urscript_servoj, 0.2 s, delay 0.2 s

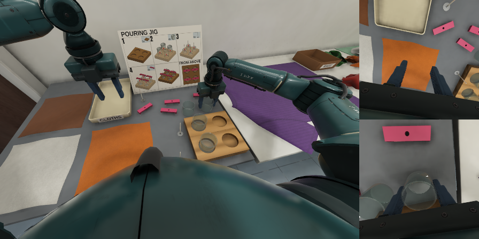R joints 71 45 -74 94 -103 93 -134, 492 -232 31, 0 0 -100, 1 -100 0, 59. L joints 108 37 -96 100 104 -92 62, 453 144 187, 0 0 -100, 0 -100 0, 51. Torso joints 305. Base. Head -12 52. Camera 103 -15 447, 61 -12 -78, -20 -98 0
servoj([1.2327, 0.7875, -1.2911, 1.6364, -1.8062, 1.6213, -2.3401]) # right
rq_move(118) # right
servoj([1.8768, 0.6518, -1.6682, 1.7506, 1.8207, -1.6143, 1.0907]) # left
rq_move(136) # left
set_torso([0.305])
set_base([0.000, 0.000, 0.0000])
set_head([-0.2011, 0.9000])

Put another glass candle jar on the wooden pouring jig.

servoj([1.2794, 0.7925, -1.2686, 1.6482, -1.7692, 1.6768, -2.3354]) # right
rq_move(129) # right
set_base([0.000, 0.000, -0.0003])
set_head([-0.1986, 0.8994])
